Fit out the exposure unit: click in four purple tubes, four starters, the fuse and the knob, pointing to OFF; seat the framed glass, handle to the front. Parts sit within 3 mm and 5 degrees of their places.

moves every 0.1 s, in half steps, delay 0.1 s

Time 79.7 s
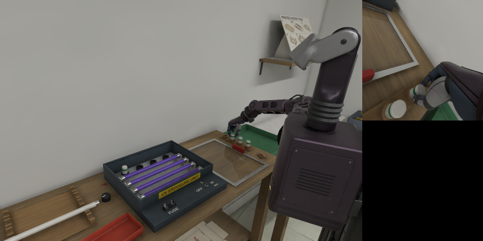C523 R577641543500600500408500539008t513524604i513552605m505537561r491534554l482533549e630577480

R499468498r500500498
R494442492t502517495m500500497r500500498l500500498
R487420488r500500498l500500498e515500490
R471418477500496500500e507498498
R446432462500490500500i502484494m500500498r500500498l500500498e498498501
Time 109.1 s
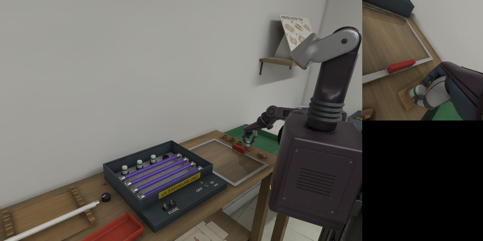C523 R593641524500600500408500539010t512523605i513554606m505536563r492534556l482533550e651583463

R499496498t502517494i503485494
R497478497i502486495m500500497
R496458499i502485495m500500497r500500498l500500498
R491434495r500500498
R480418490m500500497r500500498l500500498
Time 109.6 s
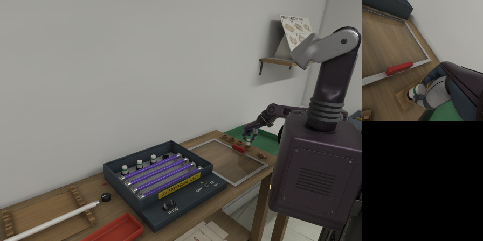C523 R593637524500600500408500539007t513525604i513553605m505536559r492534553l482533547e652582463

R456424481500494500500e493484510
R432444474500486500500t501514496m500500497r500500498l500501498e478492525
R411468468500480500500
R402488466500476500500
R395496462500476500500m500501498r500501498l500501498
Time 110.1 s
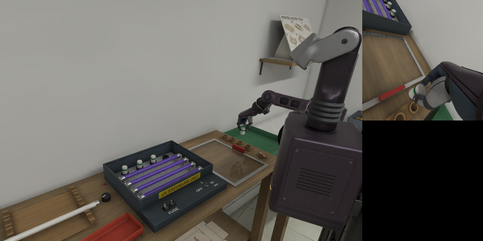C523 R581621519500600500405500531007t513525604i513553605m505536555r492534550l482534545e649578466

R395500460498478499500
R395500460500478500500
R397500460500478500500
R397500460500478500500t502516495r499501499
R397498460500478500500
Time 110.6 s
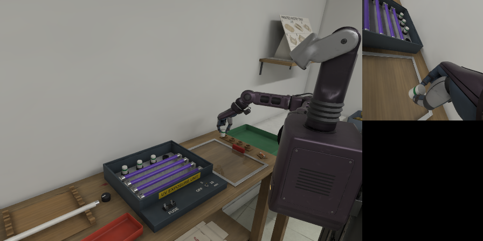C523 R554621509500600500401500511008t513525604i513553605m505537553r492535548l482535543e635575478

R397498460499478502500
R397498460499478502500
R395500460500478500500
R397500460500478500500
R397500460502478501500
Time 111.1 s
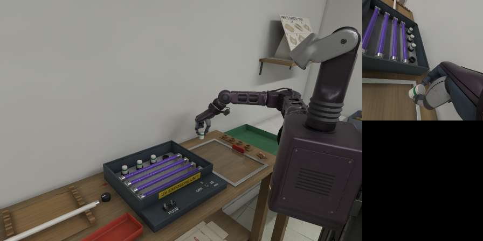C523 R524621498501600500401501489008t513525604i513553605m505537553r491535547l482535543e608572488

R399498461501478502500
R399498461499476502500
R403502462500476500500
R418516466500480500500
R435526473501484502500e430500490
